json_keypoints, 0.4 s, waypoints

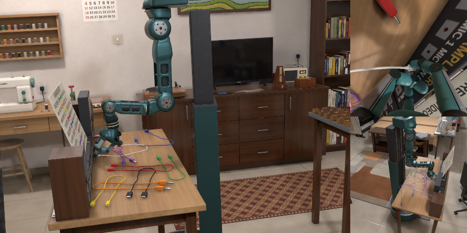R 407 74 36, 55 12 -83, 81 18 56, 20, tips 0 29 106, 11 6 149, -11 7 149. Base. Camera -52 1838 628, 5 -97 -23, -100 -4 -5
{"arm": {"points": [340.4, 59.7, 134.6, 390.7, 70.4, 24.4, 422.6, 77.5, 46.8], "thumb": [0.0, 29.0, 105.7], "index": [10.7, 6.2, 149.3], "middle": [-11.3, 6.5, 149.4]}, "base": [0.0, 0.0, 0.000]}

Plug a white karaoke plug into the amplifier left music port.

{"arm": {"points": [350.2, 64.1, 133.7, 407.8, 76.6, 28.5, 427.5, 81.0, 42.7], "thumb": [0.0, 28.9, 105.8], "index": [-6.6, -3.4, 138.2], "middle": [5.8, -3.4, 139.3]}, "base": [-0.2, 0.0, 0.000]}
